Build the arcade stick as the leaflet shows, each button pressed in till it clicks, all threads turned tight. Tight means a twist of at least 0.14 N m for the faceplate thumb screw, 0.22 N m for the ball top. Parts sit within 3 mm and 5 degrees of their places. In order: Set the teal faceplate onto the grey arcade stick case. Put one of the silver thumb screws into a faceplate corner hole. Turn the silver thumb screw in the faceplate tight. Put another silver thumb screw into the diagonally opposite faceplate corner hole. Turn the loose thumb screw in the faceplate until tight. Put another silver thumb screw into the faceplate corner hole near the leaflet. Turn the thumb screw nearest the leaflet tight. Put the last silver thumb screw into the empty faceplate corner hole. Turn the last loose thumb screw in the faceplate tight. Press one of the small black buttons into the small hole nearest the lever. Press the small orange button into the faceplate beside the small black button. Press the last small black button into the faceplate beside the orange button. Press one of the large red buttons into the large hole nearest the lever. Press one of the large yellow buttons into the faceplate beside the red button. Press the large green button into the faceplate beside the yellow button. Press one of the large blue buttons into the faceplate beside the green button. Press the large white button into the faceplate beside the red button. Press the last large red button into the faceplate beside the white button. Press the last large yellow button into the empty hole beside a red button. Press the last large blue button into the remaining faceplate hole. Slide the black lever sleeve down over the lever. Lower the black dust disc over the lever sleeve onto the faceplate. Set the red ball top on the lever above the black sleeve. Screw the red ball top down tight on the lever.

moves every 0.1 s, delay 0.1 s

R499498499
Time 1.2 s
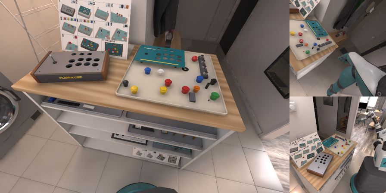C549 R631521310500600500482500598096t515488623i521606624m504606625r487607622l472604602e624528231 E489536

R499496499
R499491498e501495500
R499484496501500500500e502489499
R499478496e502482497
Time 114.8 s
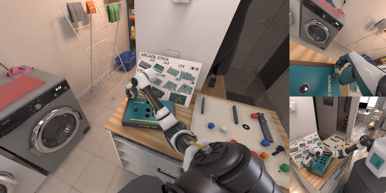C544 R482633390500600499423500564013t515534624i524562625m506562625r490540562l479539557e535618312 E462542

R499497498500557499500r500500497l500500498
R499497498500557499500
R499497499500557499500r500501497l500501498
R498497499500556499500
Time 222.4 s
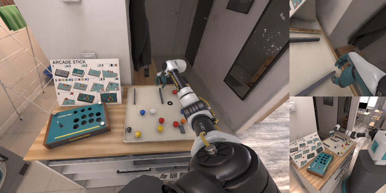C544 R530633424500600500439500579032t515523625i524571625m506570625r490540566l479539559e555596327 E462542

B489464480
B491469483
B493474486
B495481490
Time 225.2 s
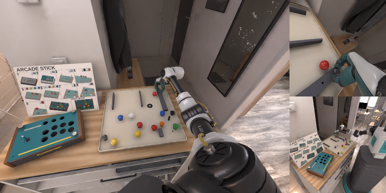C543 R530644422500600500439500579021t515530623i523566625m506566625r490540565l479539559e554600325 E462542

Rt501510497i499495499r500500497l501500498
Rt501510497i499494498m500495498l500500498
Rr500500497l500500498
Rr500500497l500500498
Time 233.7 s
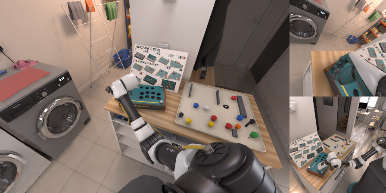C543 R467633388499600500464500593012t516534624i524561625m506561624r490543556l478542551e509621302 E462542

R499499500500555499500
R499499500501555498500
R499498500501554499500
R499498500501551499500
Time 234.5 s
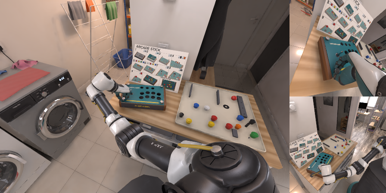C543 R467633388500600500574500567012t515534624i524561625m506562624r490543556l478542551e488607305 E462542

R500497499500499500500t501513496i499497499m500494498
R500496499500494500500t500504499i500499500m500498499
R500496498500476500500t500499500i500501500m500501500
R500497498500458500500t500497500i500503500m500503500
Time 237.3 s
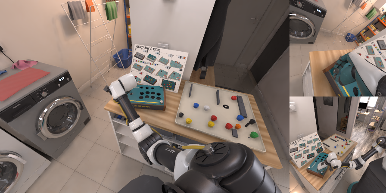C543 R467633388499600499470500595012t515533624i524561625m506561625r490540560l479540555e509621303 E462542

R498498499500555499500r500501497l500501498
R498498499500555499500
R498497499500555498500
R498497499500552498500t502512497i499495499m500494498l500500499
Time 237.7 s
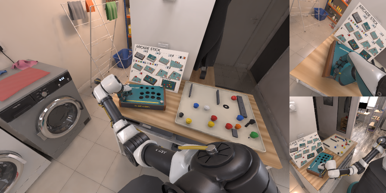C543 R467633388499600500543501590012t514533624i523561625m506561625r490541557l478541553e495616300 E462542

R499497499500533499500t501504499i500498499m500498499l500499500
R499497499500508499500t500499500i500501500m500501500r500500501l500500501
R499498499500479500500t500497500i500503500m500503500
R500498498500459500500t501496500i500505500m500504500
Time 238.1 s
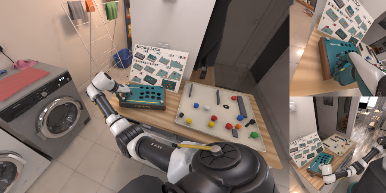C543 R467633388500600500570500571015t514532624i524562625m506562625r490541558l478540553e489608304 E462542

R501498498500447500500i500503500
R501498498500445500500i500501500
R501498499500445500500t500498500i500501500m500502500r500500502l501499502
R501499499500445500500t500498500r500500504l501499504
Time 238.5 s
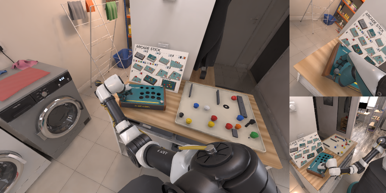C543 R467633388500600500508500600022t515528624i523566625m506566625r490541558l478541553e497617299 E462542

R500498499500445500500m500502500
R500498499500445501500t500498500i500501500r499500504l500499504
R500498499499445501500i500501501
R501498499499445501500l500500502
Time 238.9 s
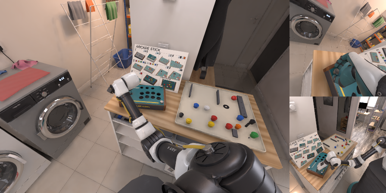C543 R467633388501600500439500579026t515526624i523567625m506568625r490541563l479539558e512620305 E462542

R501498499499445500500r500500502l500500501
R501498499499444501500t501504501i500494500m500495500
R500498500499444501500
R500498500499449501500i500494500m500495500
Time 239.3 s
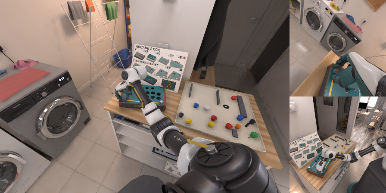C543 R467633388501600500401501516023t515527624i524565626m506566625r490541565l478539559e521613317 E462542

R500497499499468501500t500505500i500496500m500495500
R500497498499492500500t500503499i500498499m500499499
R501498498500521500500t500508497i499496498m500498498r500500499l501500499
R501498498500541500500t501512496i499494498m500497498r500500497l501500497
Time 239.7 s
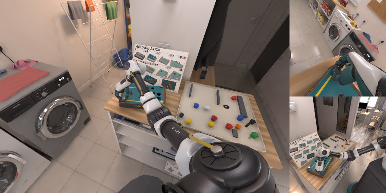C544 R467633388500600500401500483016t515530625i524562626m506561625r490541566l478539559e518603324 E462542

R501498497500552500500i499494498
R499497497500555500500t503511497i499492498m500495499r500500497
R498498498501556500500t503512496i498491497m500494497r500500497l501500497
R498498498501556499500t504513496i498490497m500493497
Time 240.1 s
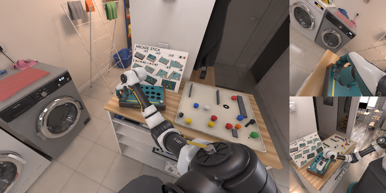C544 R467633388500600499413500549013t514533624i524561625m506561625r490541562l479539557e521615314 E462542

R498497498501555499500i498491497r500500497
R498497498500555499500t504514496m500495498r500501497l500500498
R498497498500555499500l500500498
R498497498500555499500
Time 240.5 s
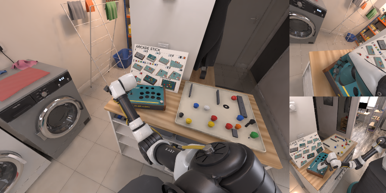C543 R467633388499600499470501595013t514533624i524561625m506560624r490541559l479539554e509621303 E462542

R498497498501555499500r500501498l500501499
R498497499501556499500
R497497499500555498500
R497497499500552498500t504511497i499494498m500496498l500501499
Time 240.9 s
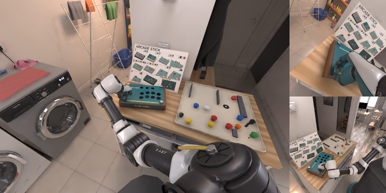C543 R467633388499600500543501590013t514533624i524561625m506560624r490542557l479540552e495616300 E462542

R498497499500535499500t501504499i500498499m500499499l501500500
Rt500499500i500501500m500501500r500500501l500499500
Rt500497500i500503500m500503500l500499501
Rt501495500i500505500m500504500
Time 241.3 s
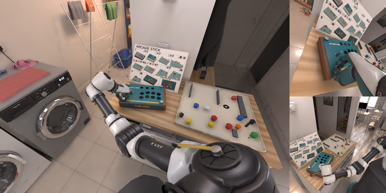C543 R467633388500600500575500566015t513532624i524562625m506562624r490542557l479540552e488607304 E462542

hold
Ri500503500m500502500
Rt501498500i500502500m500502500r500500502l500500503
Rm500502501r500500504
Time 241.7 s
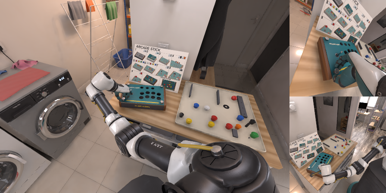C543 R467633388500600500575500567023t513527624i524567625m506566624r490542558l478540552e488607305 E462542

R500501498r500499503
R500504499l501500502
Rr500500502
Rr500500502l500500502
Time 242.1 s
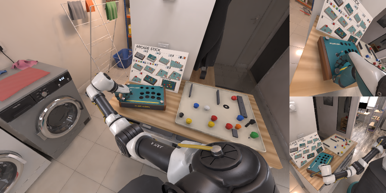C543 R467634388500600500575500567026t514526624i524567625m506567625r490541561l478540556e488607304 E462542

Rt501499501l500500502
Rm500501500r500500502
Rl500500502
R500499498500499500500r500500502
R500497498500497500500t502499500l501500501
R500496498500486500500r500499501
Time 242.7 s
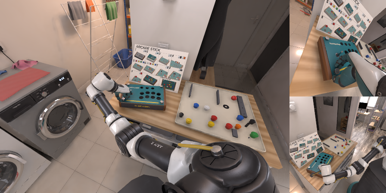C543 R467634388500600500574500567026t514526624i524568625m506568625r490541564l478539559e488607305 E462542

R500496498500467500500
R501497498500452500500t499500500r500499501
R501497498501446500500
R501498499501445500500
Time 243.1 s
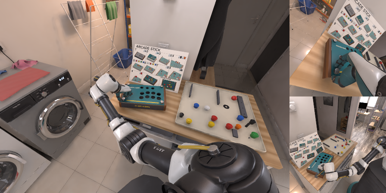C543 R467633388500600499544501590027t516525624i524568625m506568625r490540566l479539559e493614300 E462542

R501499499500445500500
R501498499500445500500
R500498499500445501500
R500498499500445501500
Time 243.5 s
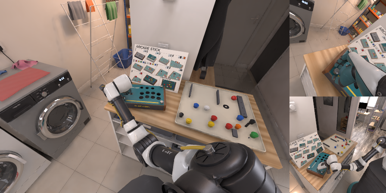C543 R467633388501600500472501596027t515525624i524568625m506568625r490540566l479539559e506620301 E462542

R501498499500445501500
R501497499499445501500
R501498500499445500500
R500498500499445501500t500505500i500496500m500495500
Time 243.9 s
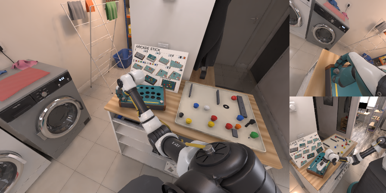C543 R467633388501600500414501551027t515525624i524568625m506568625r490540566l479539559e520617312 E462542

R500498500499445501500
R500497499499457501500t500505500i500495500m500495500
Rt500505500i500495500m500495500
R500498498500507500500t500504500i500495500m500496500
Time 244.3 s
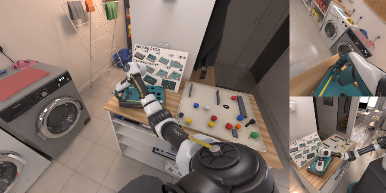C544 R467633388500600500401500483019t515530624i524564625m506564625r490540566l479539559e518604323 E462542

R501498498500533500500t500505498i499499499m500499499r500500499
R501498497500549500500t501511496i499497498m500497498r500500497l500500498
R500498497500554500500t503516494i498494497m500494496
R498498498500555500500i499492498r500500497l500500497
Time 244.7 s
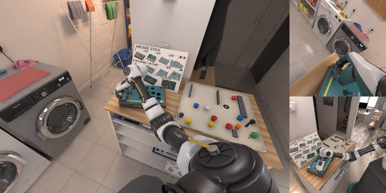C544 R468633388500600500401500515014t514533624i524563625m506562625r490540565l479539559e522611319 E462542

R498497498501555500500i499492498m500492497r500500497
R498497498501556500500l501500498
R498497498501556499500t503514496r500500497l501501498
R498497499500556499500r500500497l500501498
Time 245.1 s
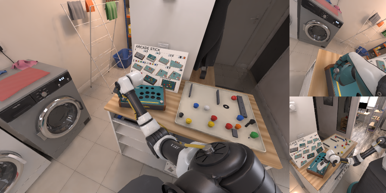C543 R467633388499600499437500578013t514533623i524561625m507561625r491540561l479539556e515620306 E462542

R498497499500555499500
R498497499500555499500m499493497r499501497l500500498
R498497499500555498500
R498497499500556498500t504515495l500501498
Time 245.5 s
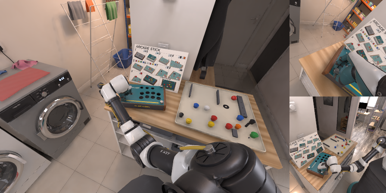C543 R467633388499600499507501600013t514533624i524561625m506561625r491540559l479540554e500619299 E462542

R498497499500556499500
R498497499501543499500t502507498i499497499m500497499
Rt500499500i500499500m501500500l500499501
R499497499500493499500t500498500i500502500m500502500r500500501
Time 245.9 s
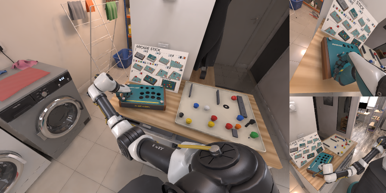C543 R467633388499600500570501572013t514533624i524561625m506561625r490541557l478541552e489609303 E462542

R499497499499468500500t500496500i500504500m500504500
R500498498499452500500t500496500i500505500m500504500
R501498498500446500500t500497500
R501498498501445500500t501498500r500500501l501500501
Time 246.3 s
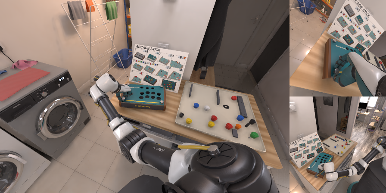C543 R467633388499600499545501589020t513529624i524565625m506565625r490541558l478540553e493614301 E462542

R501498499500444500500t501498500m500501500r500499504l501499502
R501499499500444500500i500501500m500501500l501498503
R501498499500444500500r500499503l501498503
R500498499500445501500m500501500r500500502
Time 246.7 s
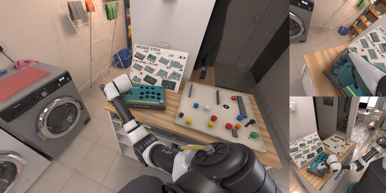C543 R467633388501600500472500596025t514527624i524567625m506567625r490540561l479539555e506620301 E462542

R500498499499445501500r500500502l500500502
R500498499499445501500r500500502
R501498499499444500500r500500502
R501498500499444501500t501503500i500496500m500495500r500501503l500501502
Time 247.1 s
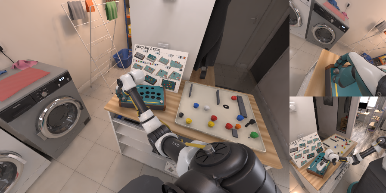C543 R467633388501600500414501551026t514526624i524568625m506568625r490539563l479538558e520617312 E462542

R500498500499445501500
R500497499499457501500i500495500m500495500
Rt500503501i500495500m500495500
R500498498500507500500i500495500
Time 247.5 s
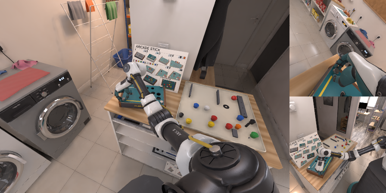C544 R467633388500600500401500483019t515529624i524564625m506563625r490540566l478539559e518604323 E462542

R501498498500533500500t500503500
R501499497500549500500i499499499
R501499498500554500500t501509497i499496498m500496498r500500498l501500498
R499499498500554500500t502514496i498493498m500491496r500500497
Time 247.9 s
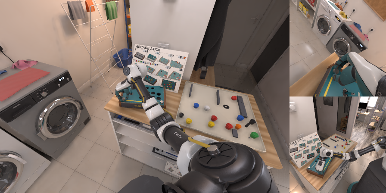C544 R467633388500600500401500515015t515531624i524561626m506561626r490540566l478539559e522611318 E462542

R499498498500555500500t502515495i498492497m499490495l501500497
R499498498500555500500t502515495i498491497m499490495r500500497
R499498498500555499500m499490496r500500497l501500498
R499498498500556499500l500500498
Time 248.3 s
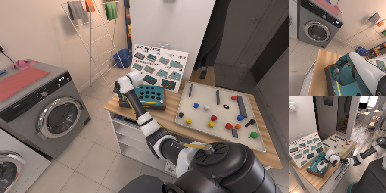C543 R467633388499600499437500578012t515533624i523560625m506560625r490540563l479539557e515620306 E462542

R499498498501556498500r500500497l500500498
R499498498500555498500
R498498498500555499500t501515495i499492498r500500497l500501498
R498498499500555499500
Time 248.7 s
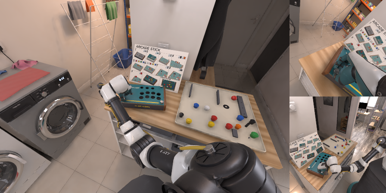C543 R467633388499600500507500600012t515533624i524560625m506560625r490540560l479539554e500619299 E462542

R498498499500555499500
R499497499500544499500r500501498l500501498
R499497498500525499500
hold
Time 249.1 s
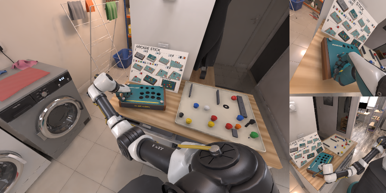C543 R467633388500600500570500572012t514532624i524559625m506560625r490540558l479541553e489609303 E462542

Rr499501499l500501499
Rt502510497i499495498m500493496
Rt501507498i499496499m500494498
R499498498500498500500t500503499i500499499m500498499r501500500
R499498498500493500500t500499500i500501500m500501500l500499500
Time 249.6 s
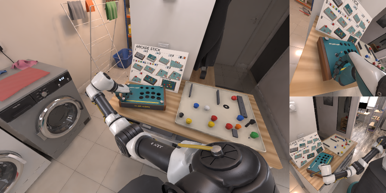C544 R467633388500600500575500566013t515532624i524560625m506561625r490542556l478542551e488607304 E462542

R499498497499476500500t500497500i500503500m500503500
R500498497499458500500t500495500i500504500m500504500
R501498498500448501500t500494500i499507500m500506499r499499502l501498503
R502499499500445501500t500496501m501506499r499499506l501498505
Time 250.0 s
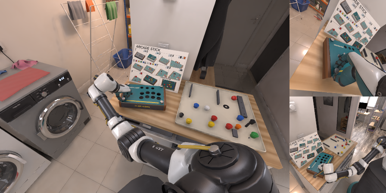C543 R467633387500600499553501585019t514530624i525564626m506564626r491542556l478541551e491612301 E462542

R502498499500445500500i499503500m501504499
R501499499501445500500m501500500
R500498499501444501500t501500500i500499500r500500502l500500502
R501498499500444501500r500500502
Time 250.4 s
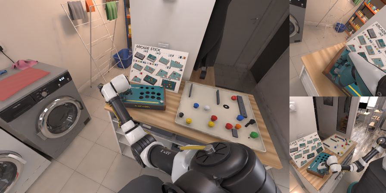C543 R467633388500600500481501598028t514525625i523568625m507569625r490540562l479539556e504620300 E462542

R501498499499445500500r500500502l500500502
R501498500499445500500r500500502
R501498500499445501500r500500502l501500502
R501498500499445501500t500505500i500495500m500495500r500500502
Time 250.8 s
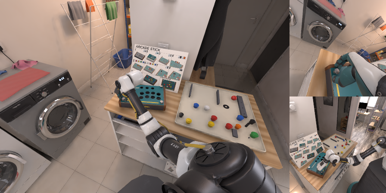C543 R467633388501600500419501559027t515526625i524568625m507568625r490540564l478539558e518618310 E462542

R501498499499445501500
R500498499499449501500t500505500i500495500m500495500l500500501
R500497499499467501500t500505500i500495500m500495500
R500497499500492500500t500502500i500499500m500499500
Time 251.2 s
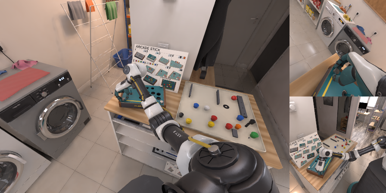C544 R467633388500600500401500490018t515530625i524563626m507563625r490540566l479539559e519606322 E462542

R501498498500521500500t500508498i499496499m499497499r500500499l500500499
R501498498500541500500t501515495i499494497m499495497r500500497l501500497
R500498497500552500500t502517494i499492497m499493497
R499498497501555500500t503516495i499490497m500491497r500500497
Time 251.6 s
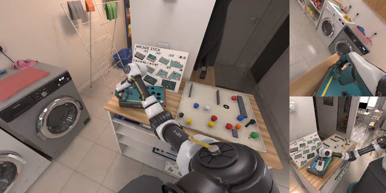C544 R468633388500600500400500505014t514533624i524562625m506562625r490540565l479539559e521609320 E462542

R499498498501556500500r500500497l501500497
R498498498500556500500
R499498498500555499500r500500497
R499498498500555499500r500500497l500500498
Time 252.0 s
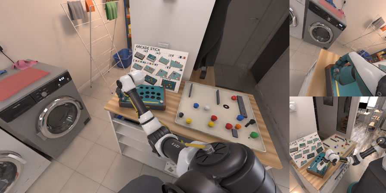C543 R467633388499600499430500572012t514533624i524560625m506561625r490540561l479539555e517619308 E462542

R498498498500555499500
R498498498500556499500
R498498498500555498500t503514496i498493498m499493497r500501498l500501498
R498498498500555498500m499494497
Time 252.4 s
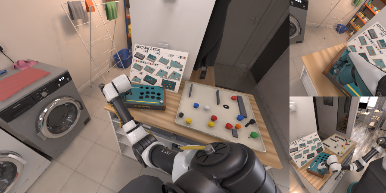C543 R467633388499600499498501600012t514533624i524560625m506561625r490540559l479539553e502619299 E462542

R498498498500555498500t503513496
R498497498500552499500t502510497i499494498m500495498
R499497498500533499500t501503499i500498499m500498499
R499497498500509499500t500499500i500501500m500501500r500500501l500500501
